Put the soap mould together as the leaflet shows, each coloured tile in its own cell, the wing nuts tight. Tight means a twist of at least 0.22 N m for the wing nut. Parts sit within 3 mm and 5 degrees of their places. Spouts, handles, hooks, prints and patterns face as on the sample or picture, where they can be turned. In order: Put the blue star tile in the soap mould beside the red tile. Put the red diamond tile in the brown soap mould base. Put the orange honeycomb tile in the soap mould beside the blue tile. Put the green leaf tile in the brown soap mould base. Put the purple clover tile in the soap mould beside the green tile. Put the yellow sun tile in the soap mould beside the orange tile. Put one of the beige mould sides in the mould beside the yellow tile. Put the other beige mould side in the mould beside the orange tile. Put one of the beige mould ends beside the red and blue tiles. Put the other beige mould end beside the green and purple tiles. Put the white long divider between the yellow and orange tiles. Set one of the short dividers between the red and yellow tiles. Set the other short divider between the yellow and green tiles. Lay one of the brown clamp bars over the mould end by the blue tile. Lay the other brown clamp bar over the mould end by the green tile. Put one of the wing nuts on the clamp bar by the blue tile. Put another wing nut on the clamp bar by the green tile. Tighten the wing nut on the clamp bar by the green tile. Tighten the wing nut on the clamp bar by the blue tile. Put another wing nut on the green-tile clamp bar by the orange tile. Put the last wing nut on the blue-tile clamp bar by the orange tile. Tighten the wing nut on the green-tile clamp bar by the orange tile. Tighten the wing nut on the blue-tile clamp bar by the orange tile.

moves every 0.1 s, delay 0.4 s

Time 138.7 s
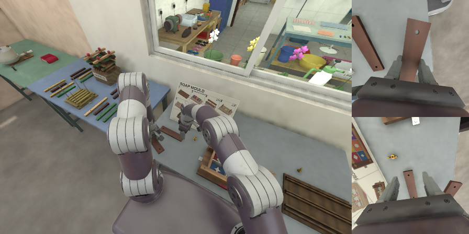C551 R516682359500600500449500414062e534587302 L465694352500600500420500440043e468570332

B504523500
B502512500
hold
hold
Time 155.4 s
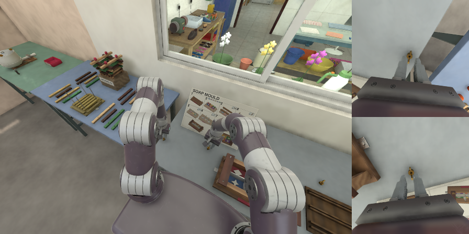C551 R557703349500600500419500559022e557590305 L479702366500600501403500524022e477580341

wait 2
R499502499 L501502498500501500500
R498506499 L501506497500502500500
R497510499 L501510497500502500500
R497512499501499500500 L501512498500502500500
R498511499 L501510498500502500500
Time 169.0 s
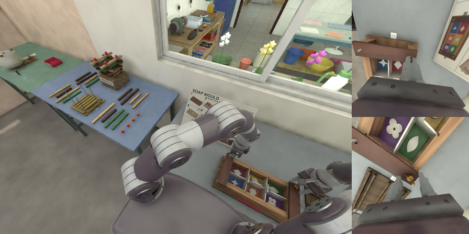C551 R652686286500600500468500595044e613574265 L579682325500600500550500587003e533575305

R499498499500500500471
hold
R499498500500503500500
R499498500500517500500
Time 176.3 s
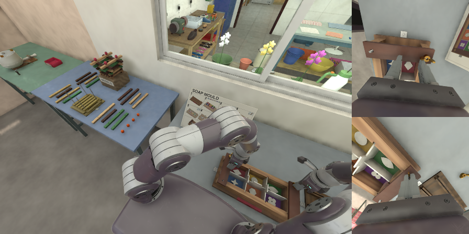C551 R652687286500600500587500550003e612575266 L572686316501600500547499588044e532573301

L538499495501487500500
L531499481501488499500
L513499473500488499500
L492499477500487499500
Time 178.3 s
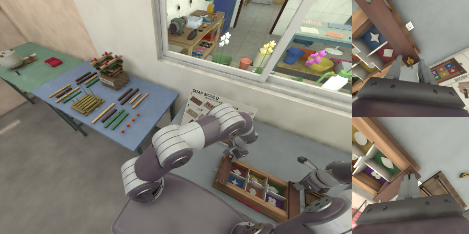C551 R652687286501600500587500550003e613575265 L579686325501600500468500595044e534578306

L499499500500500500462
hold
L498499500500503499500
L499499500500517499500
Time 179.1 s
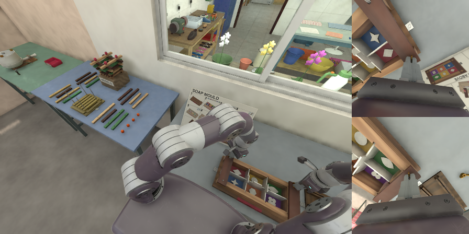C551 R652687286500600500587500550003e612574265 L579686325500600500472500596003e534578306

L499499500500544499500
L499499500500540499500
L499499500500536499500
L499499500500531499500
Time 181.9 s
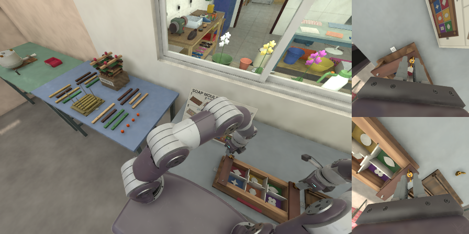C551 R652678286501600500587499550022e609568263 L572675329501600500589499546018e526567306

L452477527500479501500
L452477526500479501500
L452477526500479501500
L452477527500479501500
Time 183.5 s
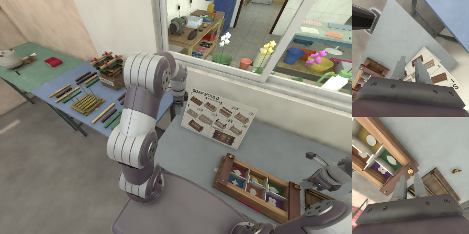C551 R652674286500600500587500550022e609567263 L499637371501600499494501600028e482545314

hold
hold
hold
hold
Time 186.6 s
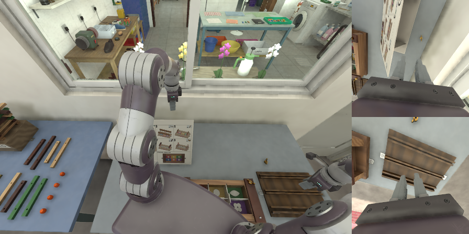C551 R653674286500600500587500550022e610567263 L495636374500600500488500599028e482545316

R498500502500495500500 L496506502
R497503507500488500500 L494515506500501500500
R496507514500478500500 L490528511
R495509519500471500500 L487539513501502500500
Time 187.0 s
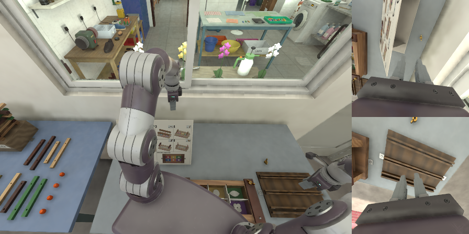C551 R652675286500600500587500550022e609567262 L495636374500600499488501599028e481545315

R494510521500466500500 L486547512502502500500
R493510522501463500500 L487550509
R493510522501462500500 L489551506503500500500
R493511522501462500500 L491552505504500500500
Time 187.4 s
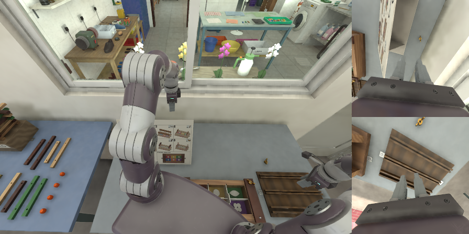C551 R651677290500600500574500568022e609569266 L493644377500600499489501599028e481550322

R493511522501462500500 L492553506504500500500
R494511522501463500500 L493553508505500500500
R494511522500463500500 L494553510506501501500
R493512523501463500500 L495551511507501501500
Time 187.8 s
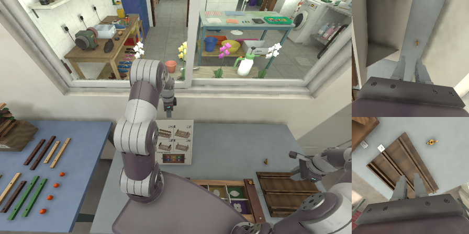C551 R649681299500600500529500596022e609574272 L488665381500600502491499600028e481561332

R493513523501462500500 L497545511507501500500
R494513522501462499500 L498536509506500500500
R494515522501462499500 L499523505
R494517521501464500500 L499512502502500500500
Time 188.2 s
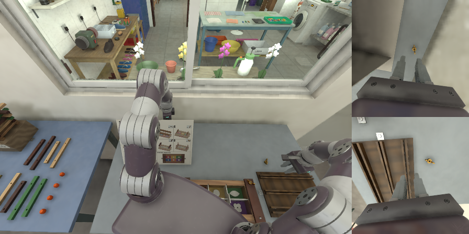C551 R646686309500600500476501597022e608580278 L486687384499600507492493599028e481575341

R494521519500467500500 L499504500
R496522516500473500500
R497518510501482500500 L500499499
R498512504501491500500
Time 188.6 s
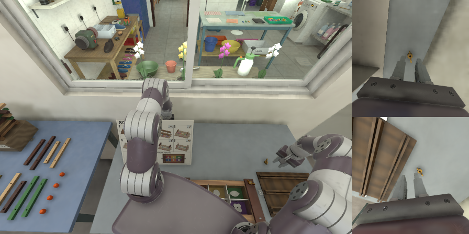C551 R644693318501600500429500570022e608588284 L485701388499599513492487599028e481584345

R499505501501497499500
hold
hold
hold
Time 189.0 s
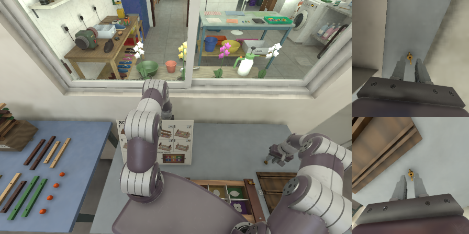C551 R642702324500600500409500542022e607595288 L485702388499599514492486599028e481585344

hold
hold
R501499498
hold
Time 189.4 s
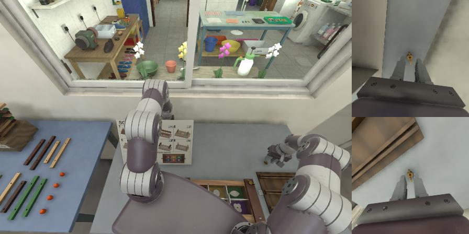C551 R642702325501600501409501541022e607596288 L485702388499599514492486599028e481585345

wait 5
R500502500 L500502500
R500505500 L500505500
R500508501 L501508501
R501510501500500501500 L501509501
R500510500 L500510500
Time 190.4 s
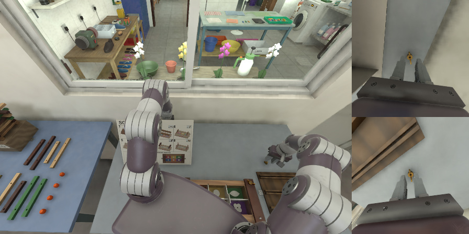C551 R643702324501600501409501541022e607596288 L485702388499599514492486599028e481585345

R500509500500500500500 L500509499501501501500
R499506499 L499506499
R499503499 L499503499500500500500
R499501499
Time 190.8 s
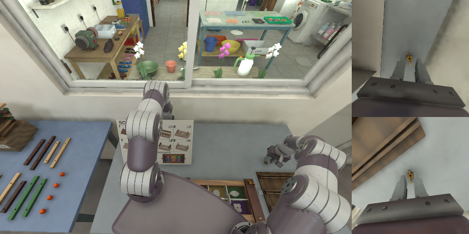C551 R643706325500600500409500541022e608601288 L485705389499599514492486599028e481589346

hold
L500499499
R500499499500500500478 L500499499501500500472
hold
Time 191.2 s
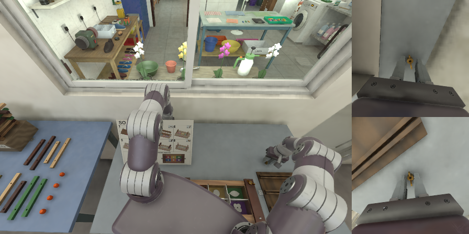C551 R643709325500600500409500541022e608602289 L485708389499599514492486599028e481590347

L500499499500500500500
hold
hold
hold
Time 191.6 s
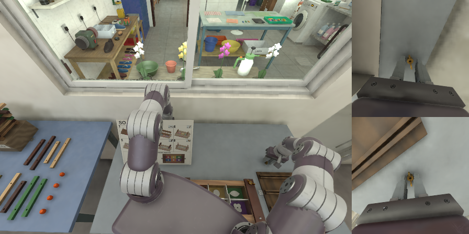C551 R643709325500600500409500541003e608602289 L485708388499599515492485599010e482590346

R498493499500499500500 L500493499
R496486499500497500500 L500485498
R489475499500492500500 L502472495498500500500
R480467500500485500500 L504461491497500500500
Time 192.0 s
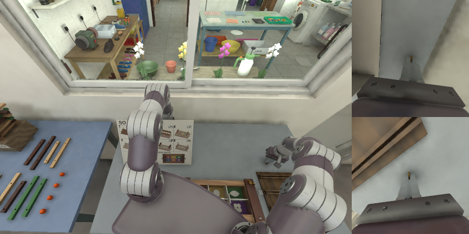C551 R643709325500600500409500541003e608602289 L485708389499599514492486599003e482590347

R471464501500478500500 L507453488495500499500
R463467501500472500500 L509450486494500499500
R458470501500468501500 L511449487494501500500
R456474502500466501500 L512449489495501500500
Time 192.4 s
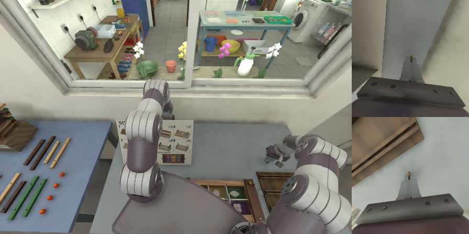C551 R638700325501600500405500530003e605593288 L486698387499599513492487599003e482581343

R455478502499465501500 L514450491496501500500
R454479502499465500500 L515450492496501500500
R454480502500464500500 L517450492497501500500
R455480501500464501500 L518450491497502499500
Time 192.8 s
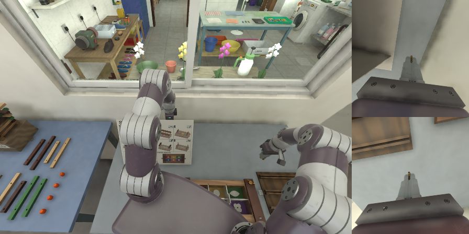C551 R623688327501600501401501487003e595578288 L491677382499600506493494600003e483566335

R457481501500466501500 L519451489498503499500
R459482501500469501500 L520452487498504500500
R469487501500476501500 L521456485498505500500
R479491501500483501500 L521460484499506500500
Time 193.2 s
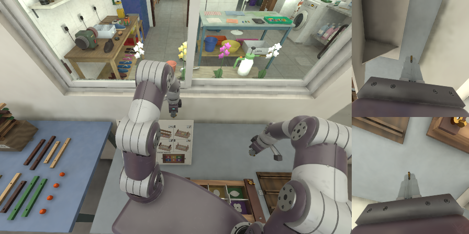C551 R604680328501600501419501441003e583568287 L498657379500600502495498600003e485555326

R490495500500491501500 L517470487499505500500
R496498499500497500500 L512479491499503500500
Re500501500 L506490495e503490500
L502496498500501500500
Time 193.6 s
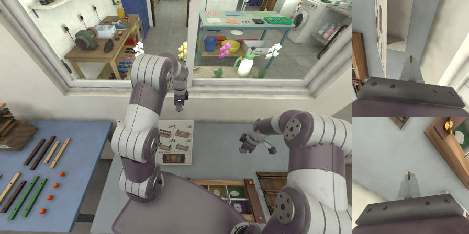C551 R591674329500600501445501417003e576563286 L506639374500600501502499600003e487547317

hold
R500499499
hold
L500499498
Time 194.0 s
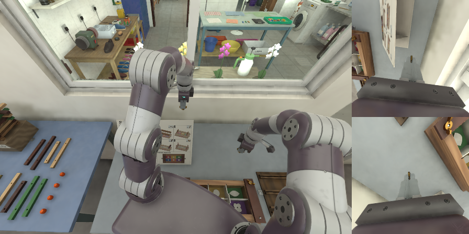C551 R590675329500600500447500415003e574564286 L509634372500600500505500600003e487544315

B498499501
B492494503
B484487506
B475480509
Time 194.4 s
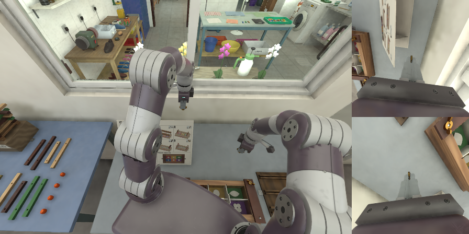C551 R590675329500600500447501415003e575564286 L509634372500600500505500600003e488544315

B467474512
B460469514
B454464517
B450461518
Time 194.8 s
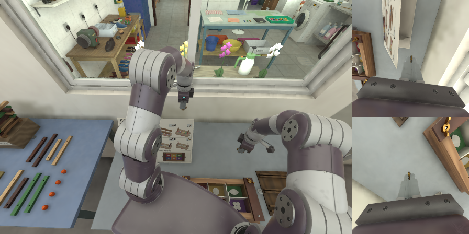C552 R590675327501600500447500415003e575563283 L509635370500600500505500600003e488544312

B446458520
B445457520
B445457520
B446458520
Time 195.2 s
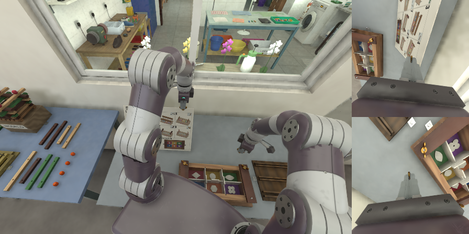C551 R590675328501600500447501415003e575564285 L509634371500600500505500600003e488544314

B449460519
B453463517
B458467515
B465472513
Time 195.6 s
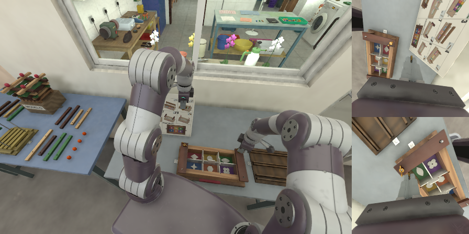C551 R590675329500600501447501415003e575564286 L509634372500600500505500600003e488544315

B473479510
B480485507
B489492504
hold
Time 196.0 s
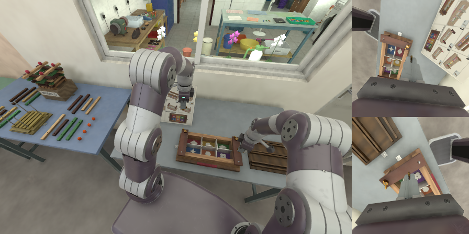C551 R590675330500600501447501415003e575564288 L509634372500600501505499600003e488544316

hold
hold
hold
hold
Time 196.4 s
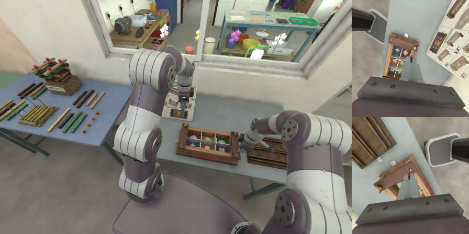C551 R590675329500600501447501415003e575564287 L509634372500600501505499600003e488544316

hold
hold
hold
hold
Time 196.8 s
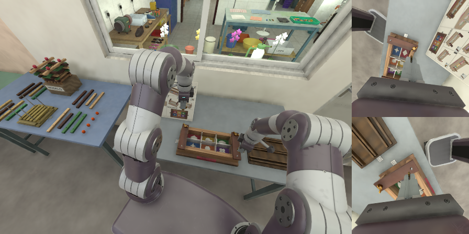C551 R590675329500600500447501415003e575564285 L509635372500600500505500600003e488544314

R500504498 L499505495500501500500
R500509497 L499512489500502500500
R501515496 L499523481500503500500
R501518496 L500532475501504500500
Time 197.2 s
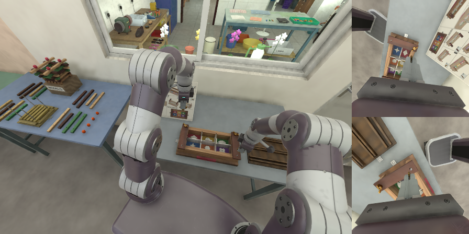C551 R590675329500600500447501415003e575564286 L509635372500600500505500600003e488544315

R501515497 L499538471500505500500
R500509498500501500500 L499539470500505499500
L498541469500505499500
L498541470500505500500
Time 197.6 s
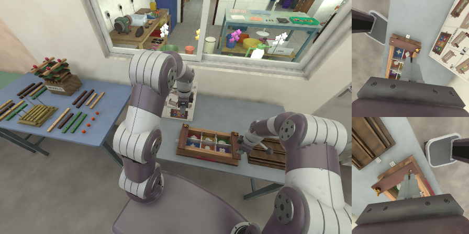C551 R590681328500600500447500415003e576567288 L509644365499600500509500600003e488545314

L499542471500505500500
L499542473500505500500
L499541478500504499500
L499536483501503499500
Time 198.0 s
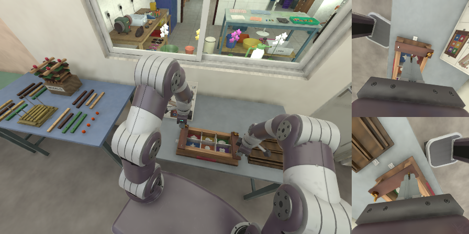C551 R590683328500600500446500416003e576569289 L509661353500600500516500599003e491548316

L499526489
L499515494
L499506498500500500500
hold
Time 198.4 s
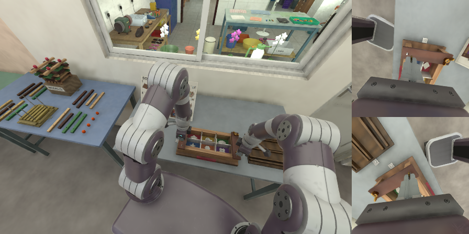C551 R590683328500600500446500416003e576569289 L509679345500600500522500598003e496556321

hold
hold
hold
hold
